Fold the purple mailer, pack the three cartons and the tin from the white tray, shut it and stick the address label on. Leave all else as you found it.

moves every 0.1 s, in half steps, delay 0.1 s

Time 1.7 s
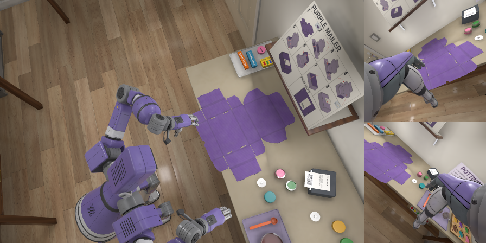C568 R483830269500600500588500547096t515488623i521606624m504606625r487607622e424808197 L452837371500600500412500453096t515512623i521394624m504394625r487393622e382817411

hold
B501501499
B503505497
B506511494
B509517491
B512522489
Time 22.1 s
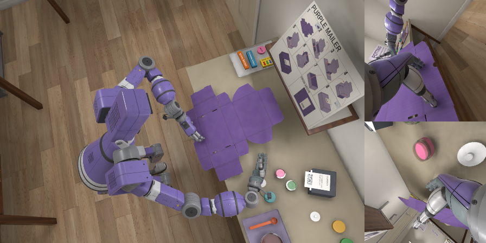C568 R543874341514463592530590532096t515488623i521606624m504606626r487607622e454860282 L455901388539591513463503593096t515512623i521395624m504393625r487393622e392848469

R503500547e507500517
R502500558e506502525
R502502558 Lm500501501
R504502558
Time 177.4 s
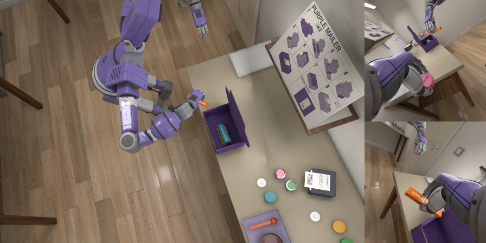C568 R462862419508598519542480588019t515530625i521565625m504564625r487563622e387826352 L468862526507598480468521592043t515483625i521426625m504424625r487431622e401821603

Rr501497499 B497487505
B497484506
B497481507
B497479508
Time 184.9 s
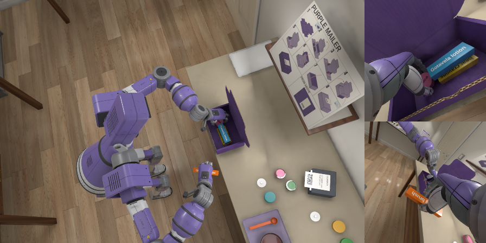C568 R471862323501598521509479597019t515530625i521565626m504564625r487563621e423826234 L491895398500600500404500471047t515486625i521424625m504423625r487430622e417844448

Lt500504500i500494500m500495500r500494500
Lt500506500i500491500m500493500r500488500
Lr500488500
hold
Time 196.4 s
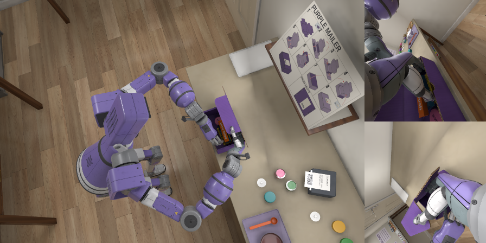C568 R510855370487499599547588507081t516496624i519590626m504595625r487595622e453845265 L483882375535593513466500594079t515500625i520406625m504406625r487406622e416838451

Ri505508499
Rt496507501i503507499
Rt497506500 Li501499500
R504508499t497506500
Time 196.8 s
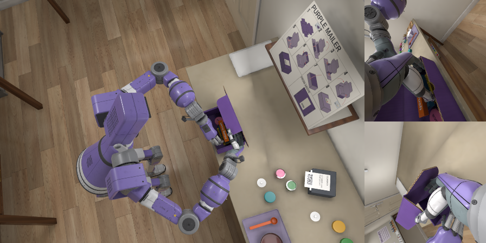C568 R510857370487497599553585509080t514499625i523594626m504595625r487595622e452846264 L483882375535593513466500594079t515500625i521406625m504406625r487406622e416838451

Rt500503500i500502499m500499500r500497500
R506500500497502508500t501505501i499498500m500498500r500494500
R514476503489500532500t501504501i498498500
R518452504482500553500t501500500i499500500m500501500r500503500 L500490500
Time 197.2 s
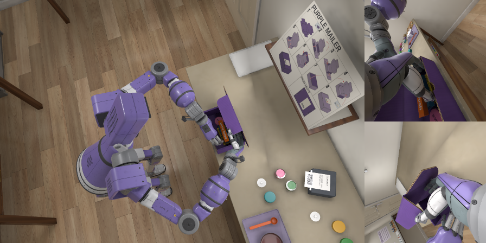C568 R510856370487498599548587508079t515500625i522594625m504593625r487591622e455844267 L483882375535593513466500594080t515500625i521405625m504406625r487406622e416838451

R516448503477500562500 L502456501i501500500
R513456492478500560500 L499428504494494500500
R520472460485500544500e520458523 L487436519473478506500
R524482428492500525500 L474456534450462511500i499500500
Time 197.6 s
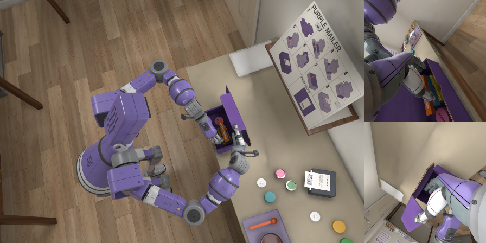C568 R514847368486506599506600495080t515499624i521594625m504595625r487595622e462834275 L483872376534594509463504593080t515500625i522405625m504406625r487406622e414834454

R516492413497502497500 L465482541436450515500
R503498415502506469500 L462498544430444515500e397536550
R484504429508510444500 L463500542427442516500
R467506447511512428500 L465496541427442516500
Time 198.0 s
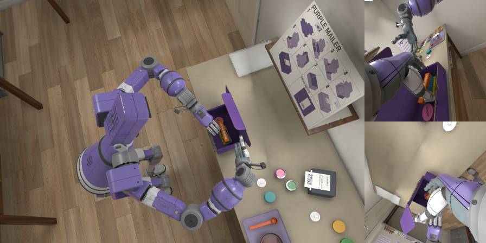C568 R516845351491508599516599493080t515499624i521594625m504595625r487595622e453834260 L476868383526593475430536562080t515500625i521405625m504406625r487406622e393842466

R459514457509516421500 L467494542427444516500
R461520466508518427500 L472492539432448515500
R469522479503518446500 L481492532446458511500
R481524494501520466500 L490494524461470508500
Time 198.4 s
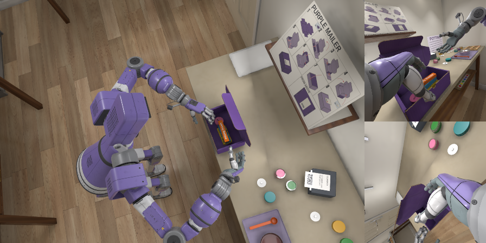C568 R508849342507505600564576492080t515499624i521594625m504595625r487595622e435833242 L469866391532575442410544507080t515500625i521405625m504406625r487406622e373850468

R485526499498520474500 L494494523468474508500
R485526499498520474500e481528494 L493494521468474506500
R485530506496526475500e485562508 L492494523466472506500
R491538516494538479500e490604530 L497494528461470508500
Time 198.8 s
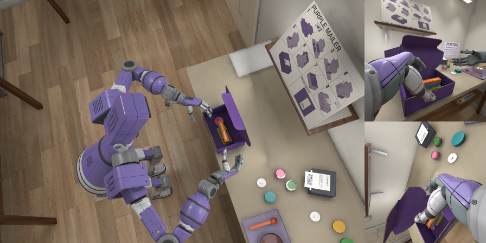C568 R505855342523504597576561479080t515499624i521594625m504595625r487595622e431839241 L468863395541561432409537478080t515500625i521405625m504406625r487406622e365856466

R496540520494546481500e485638556 L500494532457466509500
R500534513494542485500e481628563 L505496535451462509500
R501520504498524493500e486574542 L513498549439452511500
R501506503501508498500 L520502559430446513500
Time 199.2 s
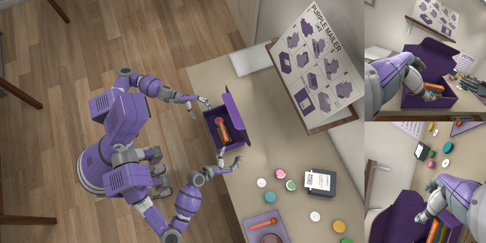C568 R505862345550504587574551455080t515499624i521594625m504595625r487595622e428863251 L469861403557540428418515444080t515500625i521405625m504406625r487406622e358870457

R502502501 L527506566429444512500
L532510570427442511500
L535512573427442511500
L529510564438450509500e552548418
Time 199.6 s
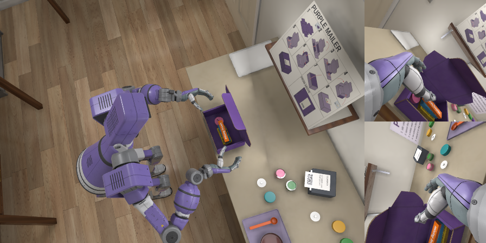C568 R505862344551504586573550454080t515499624i521594625m504595625r487595622e428863251 L476861419582511444449469420080t515500625i521405625m504406625r487406622e361888436

L516506533466472506500
hold
hold
L501498498500500500500
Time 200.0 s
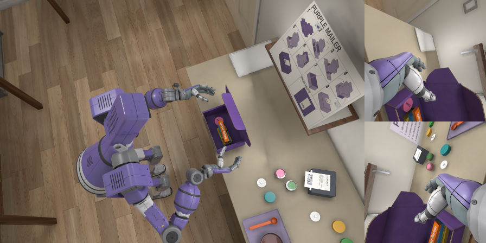C568 R505862345551504586573550454080t515499624i521594625m504595625r487595622e428863251 L480862426591504458465450421080t515500625i521405625m504406625r487406622e365890431

hold
R506504500504502508500t500496500i500504500m500504500r500504500 L507504504491500503500t500505500i500496500m500494500r500494500
R523514501517504531500t500490499i500510499m500510500r501508500e503522522 L521516513466498514500t500511499i500493500m500489500r500491500
R537522504530504550500t500490498i500510499m500511500r500511500e503540541 L531524521444494522500t500511498i500493499m500489500r500491500
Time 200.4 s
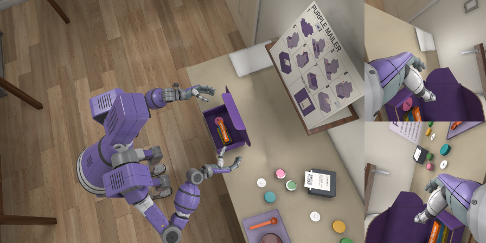C568 R506863344552504585570555455085t515497624i522597625m503597625r487598622e429865253 L481863426591503458467444424086t515504625i521402625m504403625r487402622e369890430

R540526505534504556500t500493499e508546553 L534524520435494525500i500494499r500493499
R538522506534506558500e513546563 L532522517435494525500i500496499
R535516509534506558500r500501500e517546577 L531518515437494525500
R534512511534506556500e520534578 L531512515437494525500
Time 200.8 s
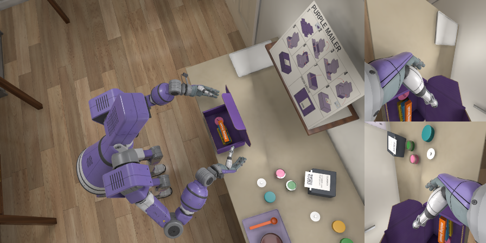C568 R515868345554503584538588472096t515488623i522606624m503606625r487607622e431875267 L488868431592502461484411458096t515512623i521394624m504394625r487394621e382889429

R534510513535506558500e531514565 L532508513436494527500
R532504513534504556500 L530504510437494525500
R532500513532504555500 L530498510437494525500
R532496513532506557500 L533494509437494525500
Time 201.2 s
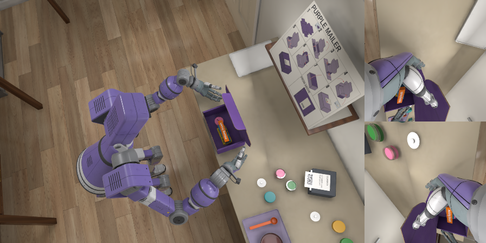C568 R522870348555503583497600498096t515488623i522606624m503607625r487607622e439876279 L495870433593503464505400505096t515513623i521395624m504394625r487393621e396883428

R530492516532506555500 L535490508437494523500
R522490524529506546500 L532490498447494520500
R506494534518504527500 L524492478469496511500
R490500530506504502500 L511498468494496498500
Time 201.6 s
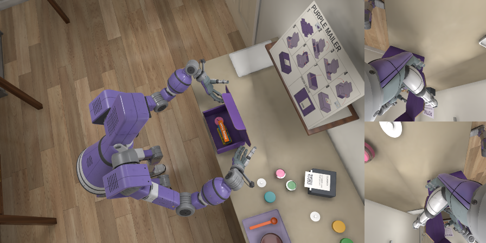C568 R528868352557504582461590522096t515488623i522606624m503607625r487607622e446872288 L502868433594504467520414546096t515513623i521395624m504394625r487393621e407877426

R480508510492508472500 L490506478526494485500
R472510495485512457500 L476510490543490478500
R470512496482516458500e439550499 L473512491546484477500m501497500
R470512501480520464500r501507498e437554532 L475516485542480482500t499499500m501495499
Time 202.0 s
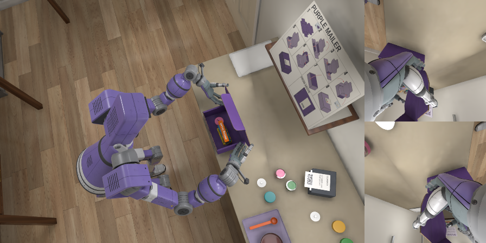C568 R523868354563497578482596519096t517487623i522606624m503606625r487599624e437880286 L500868429596499473507405530096t517513623i521395624m504396626r486399623e398885421

R470512507478522465500t496501500r501511497e436554548 L478514478541478484500r502492498
R470512513472518465500t493502500r502514497e440546554 L482512471544480487500t494498501m500499500r502486497
R473510518466510463500t491502500r501516496e450534549 L488510466552488490500t492498500m500501500r502483497
R478510522461496466500t491502500r500520495e472516520 L496510467556502496500t491497500m500501500r501477495
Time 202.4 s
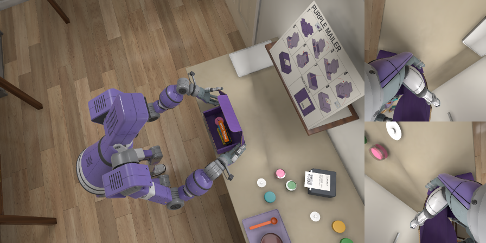C568 R518868355572491569509600504096t519487623i522606624m503607625r489591625e425889297 L495868426599491487491400501096t519514623i521395624m504393625r489409624e389891415

R486508523454480472500t492502500r498524494e497502508 L504510470556520504500t493496501r499474494
R494510519460476482500r498527494e513494500 L509510478545526511500t493497501r498472492
R496514511475486494500r497529492e509496497 L506516489526516511500r498469491
R503518499492492504500r497531491 L503520503504508508500r497468490
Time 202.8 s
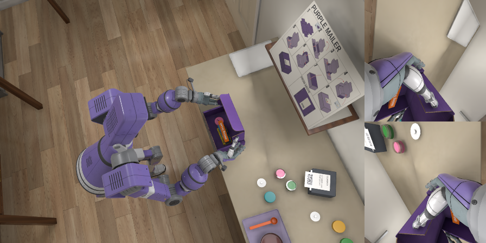C568 R515866359563497578529594481096t515488623i522606624m503607625r492592624e427889298 L495866420596496473488406468096t514512623i521395624m504394625r492408624e388890421

R515522480509488518500r494532490 L501524523482510509500r496467490
R525524464514484528500r492533489 L498524544472516514500t498499500r494466489
R530522453506482534500t498501499r494536488 L497522554474520521500t500499500r494463486
R527498463503482524500t502500500r498500500 L494520551484518522500t501500500r492461485
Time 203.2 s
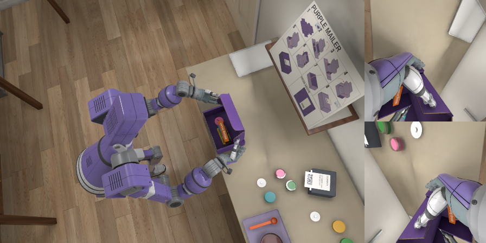C568 R518870354556499583516598491096t510489623i522605624m504607625r486621616e431886293 L496867425594497465490402484096t511511623i521395624m504394625r490404624e390887427

R515496482500488513500t504499500r502486506 L494502530492510510500t503501500r496492496
Rt504498501r502485507 Lt503502500r501512506
Rr501490504 Lr503516508
L502500501502500501500r503515506
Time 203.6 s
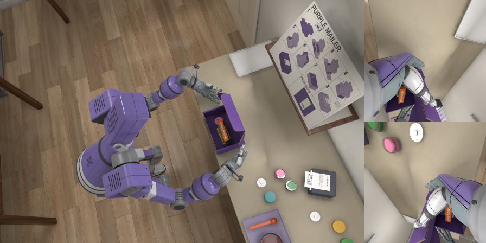C568 R521869351549503587508599492096t515487623i522605624m504607625r487611621e435883292 L495869430591502459498401490096t514512623i521395624m504394625r486381617e391885430

Lt501500500
hold
hold
L499500502
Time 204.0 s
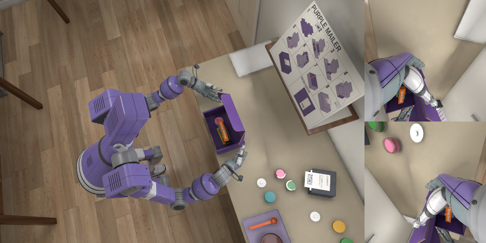C568 R521869351550503587509599492096t515488623i522605624m504607625r487607622e435883292 L495869430591502459498401489096t515512623i521395624m504394625r488393621e391885430

R501500503
hold
R500500500
hold
Rt500503501i500498501m500499500r500499500 Lt500497501i500501500m500501500r500501500
R498482480507488492500t500510501i499492501m500493500r500493500 L491484509502514488500t500490501i500506501m500507500r500507500
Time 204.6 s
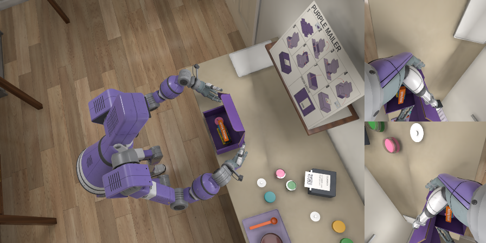C568 R521869351550503587509599492096t515488623i522605624m504607625r487607622e435883292 L495869431591502459498401489096t515512623i521395624m504394625r488393621e391884430

R493454451518470477500t500509501i499493501m500488500r500488500 L475456523501532471500t500491501i500510500m500512500r500512500
R497434457518466477500t500506500i500492500m500495500 L480436521501536471500t500494500i500506499m500506500r500505500e489480540
R511424487510474489500t500503500m500495500r500496500 L501424509501528485500t500497500i500499498m500505500r500505500
R521426520499484502500t500507501i500504499m500498500r500499500 L527426496499518502500i500497499m500501500
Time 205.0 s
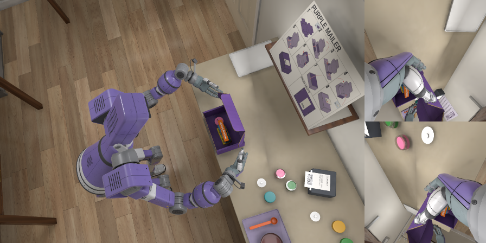C568 R520858344532488594522598505083t515498624i521594627m504598625r487596622e439879286 L491858433580489442480403491083t515502624i521406625m504403625r488402621e391880438

R524432535492490510500t500516501i500500501m500494500r500499500 L539432485499510510500i500501500m500502500
R516442535492494510500t500503500i500499499m500499500 L533442477500508513500i500502500
R503454535491494508500t500506500i500494500m500498500 L524452472503508511500
R488476530492492506500t500491499i500500498m500501500 L510474470503508509500
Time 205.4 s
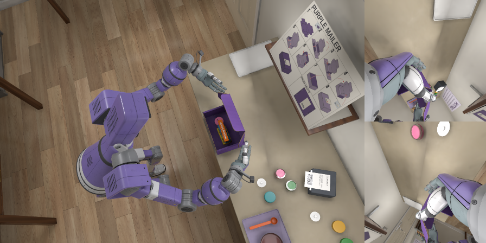C568 R523844351525494597516599502071t515507625i521593626m504593625r487595622e451867291 L498844429576494435486401493081t515501624i521406625m504405625r488405621e404869441

R476490528493490502500i500501499 L499490464504510508500
R472498527491488501500 L498498461508512507500
R477496530487486500500 L504498461512516508500r499500500
R482496534478484497500 L508496463521516513500
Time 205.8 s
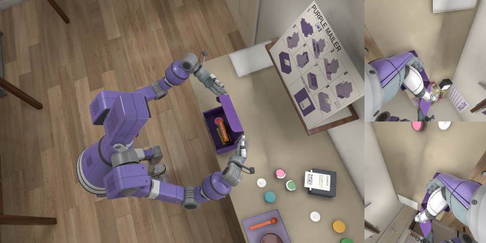C568 R519842357517502598513599496079t515500624i521594625m504594625r488596622e454864293 L498842421570502429491401488081t515501624i521406625m504405625r488405621e409865441

R488496536465488492500 L511494466535512516500
R489494532454494487500 L511494468545506517500
R489496528453498484500e530444504 L509496472547500516500r499501501e529444514
R484500522461502479500e520458490 L501502473544496506500e513460519
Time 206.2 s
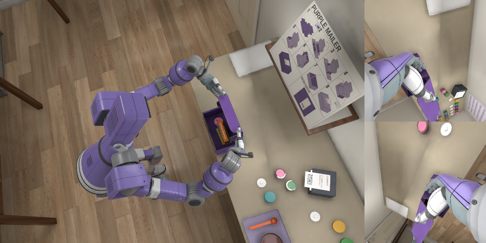C568 R516842364511529595521593470079t515500624i521594625m504594625r487595622e461854295 L500842415563530428500408462081t515501624i521406625m505405625r487405621e416854443

R477508513472506472500 L487508477539494492500m499501501
R468514506482510465500 L476514477534492480500
R462516500492512460500 L470516477528488472500m499502501r500500499
R459520497499510458500 L466520476525488468500
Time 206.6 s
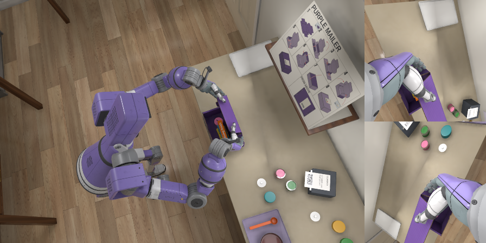C568 R511844366525544586538578450080t515500624i521594625m504595625r487595622e459856291 L497844411570543444496423436081t515501624i521406625m504405625r487405622e412856445

R460522495501510458500m500500501e463552471 L465522478525490468500m499501500e458548501
R460522495501510460500m500500501 L465524478525490468500
R461524497501510460500 L467526479523490468500r501500500
R461530497504510457500e447554474 L467530479523490463500t498499500e444554490
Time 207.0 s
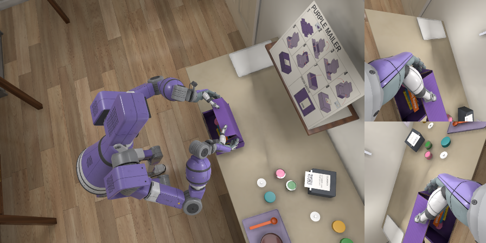C568 R503848365544534583556562445080t516499624i521594625m504595626r488595622e451866284 L489848407584534458485439422081t516501624i521406625m504405626r487405621e403866446

R462536494508510456500r500499500e425574479 L466536480520492460500r500501501e429572474
R465540492510508457500t499500500e403584482 L468540481518492460500e414582461
R468544496512508458500m500499499e386582487 L472544484518492460500t497499500e403582449
R472546495512510458500e376576492 L475546485516492459500m500501500e396576438
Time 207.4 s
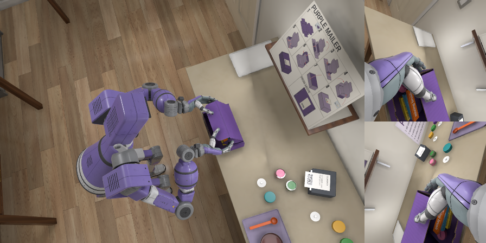C568 R495855364558513581570543443080t516499624i521594625m504595626r488595621e431882280 L483855404594513467476457413080t516501624i521406625m504405625r488404622e385882439

R476546496514510458500t498500500m500499499e371566501 L477546486516492459500e401564431
R482536498510506470500m500499500e401544507 L484536491512494470500t497499500e426542444
R492518499503502486500r499498500e452520505 L492520493r499502500
Re486506504 L499508497501498496500t497499500
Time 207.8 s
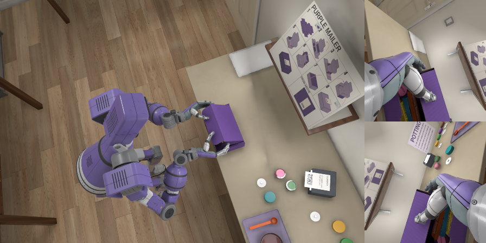C568 R491861363563492578576528442080t515499624i521594625m504595625r488596621e412891281 L478862402596493472471472409080t516501624i521406625m504405625r488404622e370891429

hold
Lt496499500
Rt499502500i500499500m500499500
R506498494501498504500t500501500i500493500 L501502504
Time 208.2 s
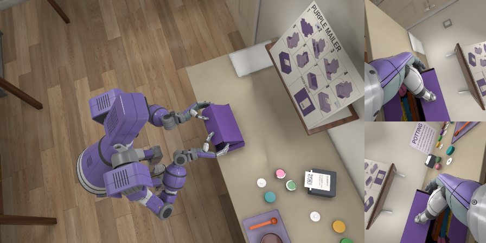C568 R491862363563492578576528441080t515499624i521594625m504594625r487596621e412892281 L478862402596492472471472408080t515500624i521406625m504405625r487404621e370891429

R513492481501494511500i500488500r500499500e504494487 L497502514m501502499r500503500e487500502
R522480472499486523500i500487500e530478472 L497502516e484500499
R527466471496476537500t500503500i500499500m500499500r500499500e575452453 Lm500499500
R530458474494468544500t501517500i500496500m500494500r500497501e601428443 Lr500499500
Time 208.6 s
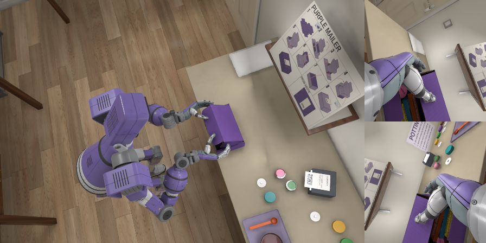C568 R494859358557500582576538447073t515499624i521581625m504594625r487595621e420886275 L478862404596492472471472408081t514502624i521406625m504407625r487407621e368891429

R528458478487464544500t500505500i500496500m500496500r500495500e601412445 Lt498497500r500498500
R523458482480462535500t500506500m500492500r500491500e587406453
R508466494463458509500t500504500i500497500m500489500r500488500 Lt499497500
R496474507451454482500t500505500m500488500r500488500 Lt499496501
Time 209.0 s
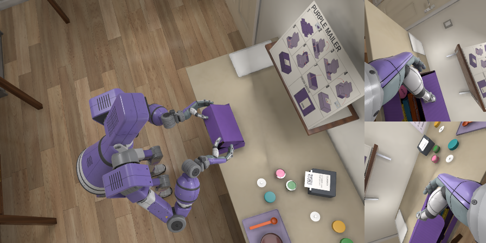C568 R498850354530523592576553462058t515509624i521578625m504586625r487587621e438867264 L478862404596492472471472408082t514502624i521406625m504406625r487405621e368891429

R484484518448456466500t500504500m500495500r500495500
R478486522446458459500t500504500m500497500r500497500
R475488525447458457500t500504500
R473488529447456457500t500510499i500493499m500496499
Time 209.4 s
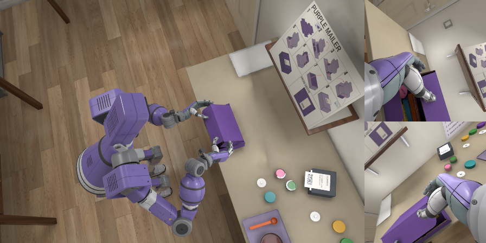C568 R494848358511554583595518475047t515515624i521577625m504577625r487578622e446857263 L478862404596492472471472408081t515501625i521406625m504406625r487405621e368891429

R472490533447458457500t501521496i500487498m500493499
R472496539448462460500t500499500i500501500m500500501 Lt499496500
R475502549449466462500m500503501
R481510557450472467500i500508501e546468572
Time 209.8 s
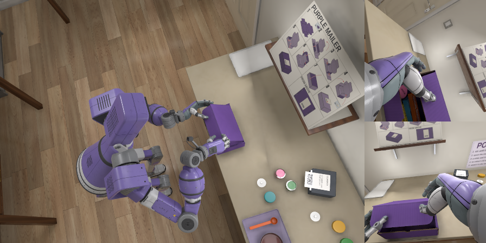C568 R488847365510581558599484505033t515525623i521571625m504574625r487577622e455851272 L478862404596492472471472408080t515500625i521406625m504406625r487405621e368891429

R486518567449480470500e549460586
R492522567454488474500e541466592
R502524545472494484500e520486559 Lt499498500
R510522522488498492500 L501498504499504504500
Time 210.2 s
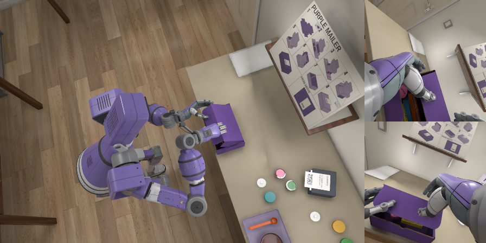C568 R486852377522593528592470527044t515518624i521576625m504577625r487577622e463844288 L478862404596492473471472408079t515500624i521406625m504406625r487405621e368891429

R506512506 L504480520487514519500e515480539
R501506503 L507462536478526535500t498498500
L508456539476532540500t500501500
L511458537475534542500e543412605
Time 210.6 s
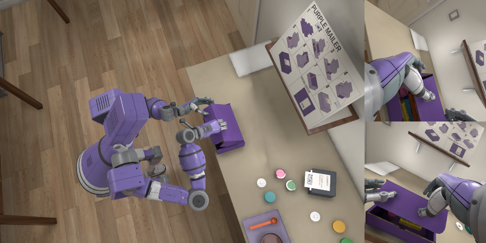C568 R487854379524594526591469528044t515518624i521576625m504577625r487577622e463845289 L479857409592505460466457416078t514499624i521406625m504406625r487405621e375882442

L527470534473532544500t501502500e549410588
L547486537473528544500e561426552
L570504536475522542500
L585524528480516540500
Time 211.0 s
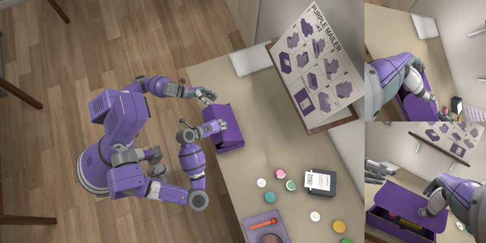C568 R487854379524594526591469528044t515517624i521576625m504577625r487577622e463845289 L486853416576523439468432434080t515500624i521406625m504406625r487405621e388866454

Rt501499501 L595534525481514538500
L597538524481512538500
L593540512484512537500
L588540496489512534500
